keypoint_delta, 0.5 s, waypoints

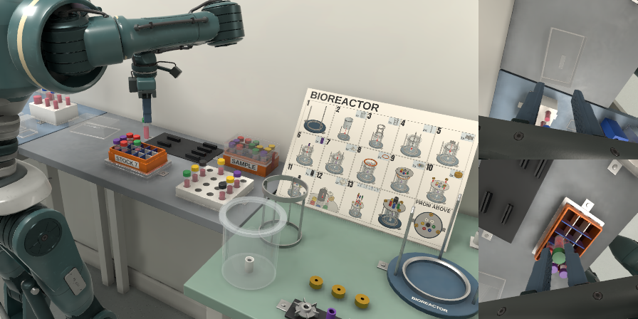R -241 430 1121, 0 100 0, 27 0 -96, 19. L -480 376 1356, 0 100 0, -35 0 -94, 40. Base. Camera 578, 2 44 90, 100 -5 0

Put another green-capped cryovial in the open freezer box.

R488515505502501497499501505 L500500500 B500500500
